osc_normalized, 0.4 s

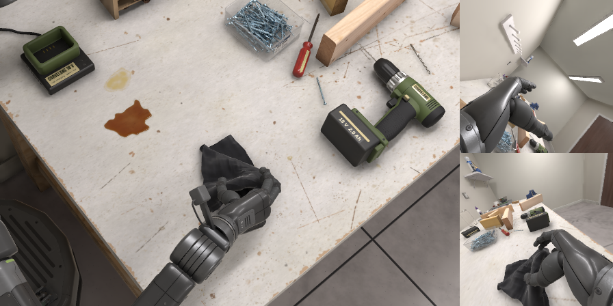R 495 -463 72, 52 63 -57, 81 -57 11, 64, tips 15 7 124, 24 86 126, 6 86 125, -10 40 66, -21 39 60. L 533 -75 356, 51 -85 11, -79 -52 -34, 96, tips 15 12 123, 21 -106 124, 4 -106 125, -13 -107 122, -28 -104 102. Camera 59 -741 1156, 37 27 -89, 72 -69 9

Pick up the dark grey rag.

[0.006, 0.144, -0.250, -0.080, 0.064, 0.000, -0.32, 0.000, 0.011, 0.000, 0.000, -0.006, 0.000, 0.000, -0.006, 0.000, 0.000, 0.000, 0.000, 0.000, 0.000, 0.000, 0.000, 0.000, 0.000, 0.000, 0.000, 0.000, -1.00, 0.000, 0.000, 0.000, 0.000, 0.000, 0.000, 0.000, 0.000, 0.000, 0.000, 0.000, 0.000, 0.000, 0.000, 0.000]
